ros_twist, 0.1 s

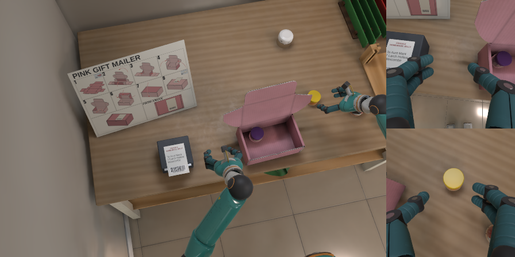R 657 -372 902, 56 20 -81, 33 -94 0, 70, tips 0 -44 146, 12 42 147, -12 43 147. L 592 106 965, 67 -6 -74, -9 -100 0, 55, tips 0 37 146, 12 -35 146, -12 -36 146. Base. Camera 308 310 2146, 32 -12 -94, -35 -94 0

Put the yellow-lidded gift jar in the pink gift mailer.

right_twist: {linear: {x: 0.092, y: 0.010, z: -0.114}, angular: {x: 0.00, y: 0.00, z: 0.00}}
right_gripper: {position: 0.070}
right_thumb: {thumb_x: 0.000, thumb_y: 0.000, thumb_z: 0.000}
right_index: {index_x: 0.000, index_y: 0.000, index_z: 0.000}
right_middle: {middle_x: 0.000, middle_y: 0.000, middle_z: 0.000}
left_twist: {linear: {x: 0.000, y: 0.000, z: 0.000}, angular: {x: 0.00, y: 0.00, z: 0.00}}
left_gripper: {position: 0.055}
left_thumb: {thumb_x: 0.000, thumb_y: 0.000, thumb_z: 0.000}
left_index: {index_x: 0.000, index_y: 0.000, index_z: 0.000}
left_middle: {middle_x: 0.000, middle_y: 0.000, middle_z: 0.000}
cmd_vel: {linear: {x: 0.000, y: 0.000}, angular: {z: 0.00}}
